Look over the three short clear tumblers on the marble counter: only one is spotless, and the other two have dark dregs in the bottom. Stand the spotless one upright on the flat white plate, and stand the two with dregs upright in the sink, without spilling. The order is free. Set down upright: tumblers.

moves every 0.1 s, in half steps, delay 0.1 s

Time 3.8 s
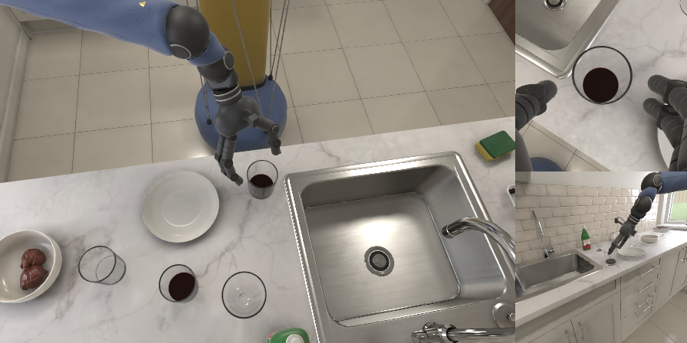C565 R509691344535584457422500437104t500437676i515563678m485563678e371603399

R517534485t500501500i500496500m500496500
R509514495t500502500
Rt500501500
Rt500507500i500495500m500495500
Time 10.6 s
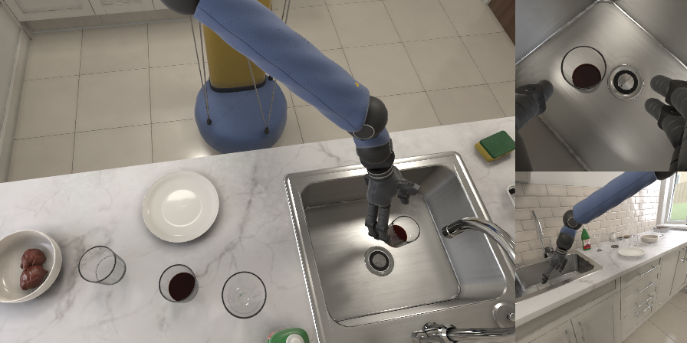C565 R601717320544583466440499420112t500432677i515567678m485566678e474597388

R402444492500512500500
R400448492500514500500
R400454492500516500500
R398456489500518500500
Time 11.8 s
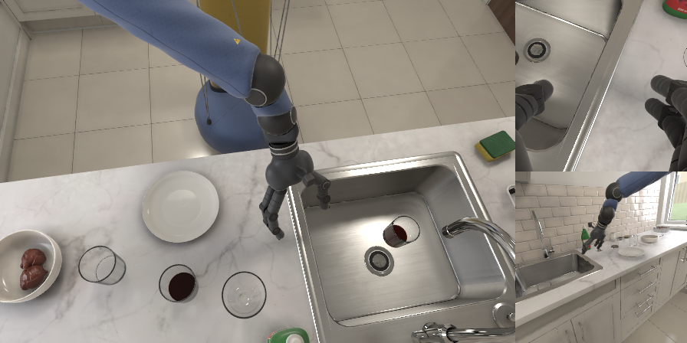C565 R532693311527582449412500452112t500432677i515567678m485566678e416575383

R393482486498526502500
R395482487500526502500
R394484489500526500500
R392484488498526500500
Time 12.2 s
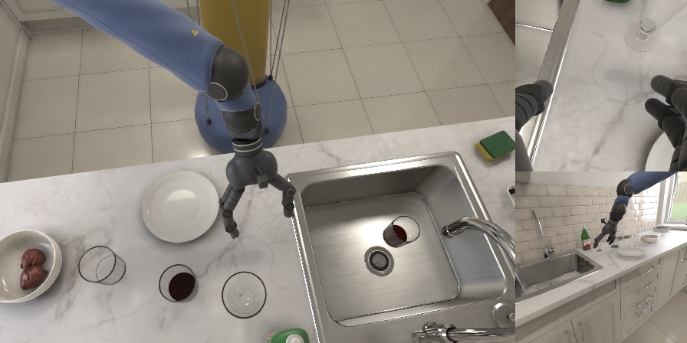C565 R509690308517581444405500470112t500432677i515567678m485566678e401573386

R392482490498524502500
R392482488498524502500e444490521
R392482488500524502500e448492520
R394482489500524500500e445492523
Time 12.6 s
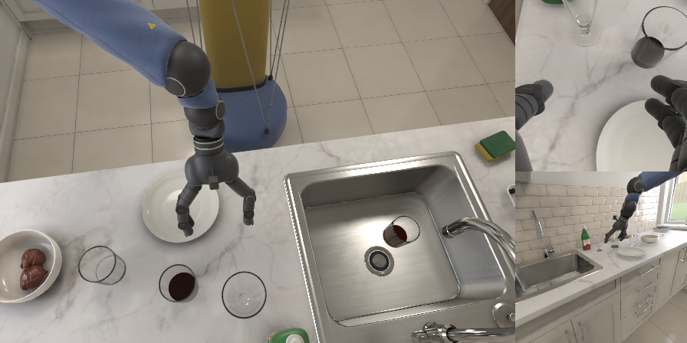C565 R484687305507580441401500488112t500432677i515567678m485566678e387571391

R394484489500522500500
R395486487498520502500
R393486486498518502500
R391486486500516502500
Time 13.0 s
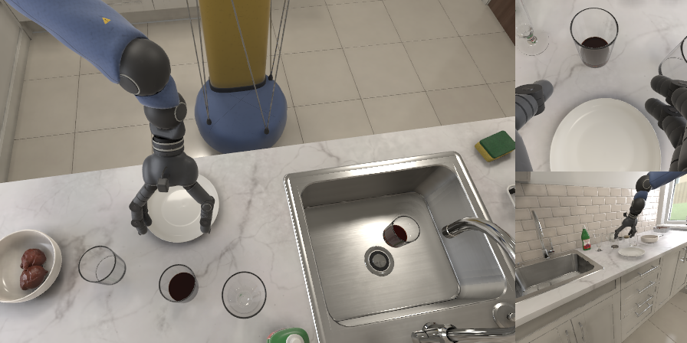C565 R461684302498580440400500504112t500432677i515567678m485566678e374569397

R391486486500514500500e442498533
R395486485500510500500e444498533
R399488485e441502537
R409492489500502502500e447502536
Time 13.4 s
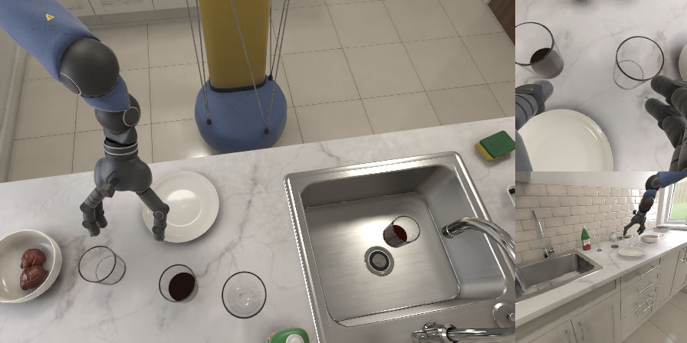C565 R437682298493580441401500513112t500432677i515567678m485566678e361568404

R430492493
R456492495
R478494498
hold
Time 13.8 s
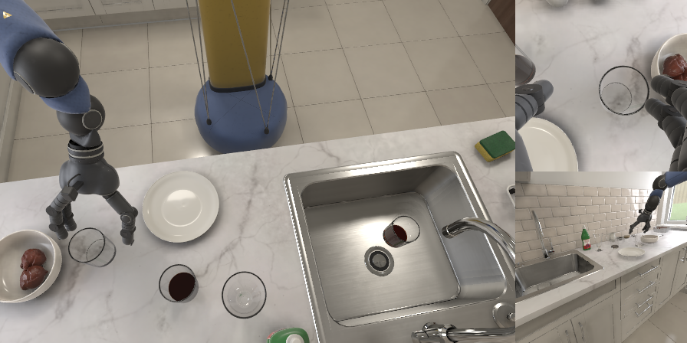C565 R423681296492580441401500513112t500432677i515567678m485566678e352568410

hold
R502496502
R501496504498502500500
R502496512498512500500
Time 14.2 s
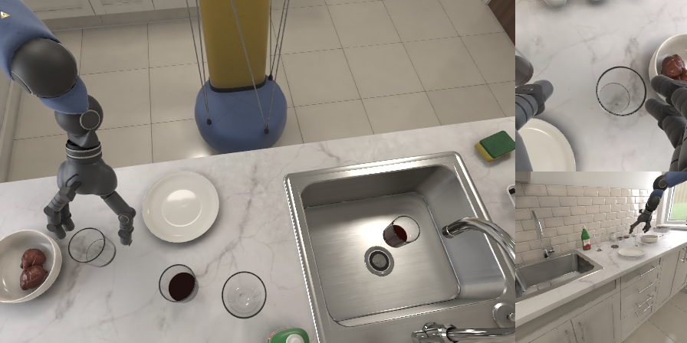C565 R422681296492580441401500513112t500432677i515567678m485566678e351568411

R503496521500524500500
R504496523500530500500
R505496521500532500500
R503498521502534500500
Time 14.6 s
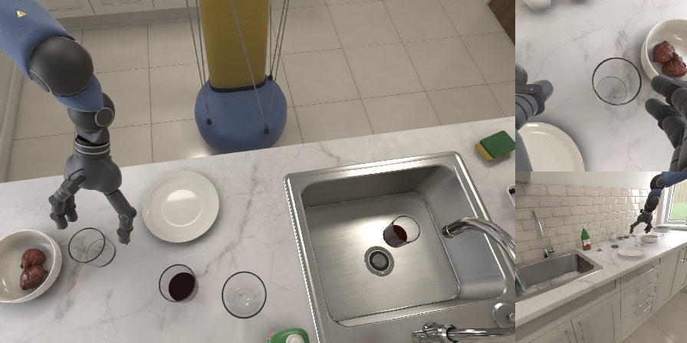C565 R422681299482580442405501530112t500432677i515567678m485566678e354568408

R501498520502534500500
R503496521500530502500
R501496520500526502500
R502498514502516502500
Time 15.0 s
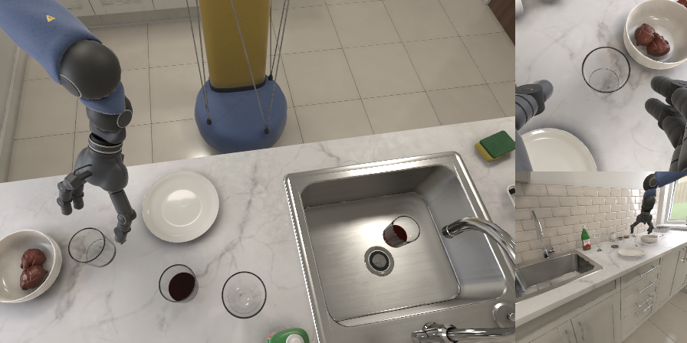C565 R422681303470580448414501551112t500432677i515567678m485566678e363569403

R501498508
hold
hold
R497508495t500507500i500495500m500497500
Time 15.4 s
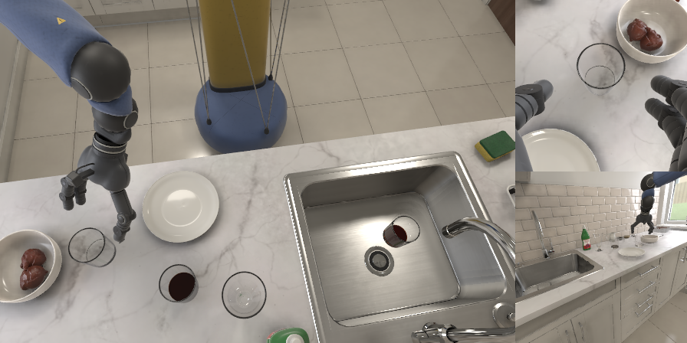C565 R422682304467580450416500555112t500432677i515567678m485566678e366569401

R492524487i500494500m500496500
R486540475i500494500m500496500e507524495
R483548469t500502500i500495500m500496500e509528493
R481548470m500496500e507534493
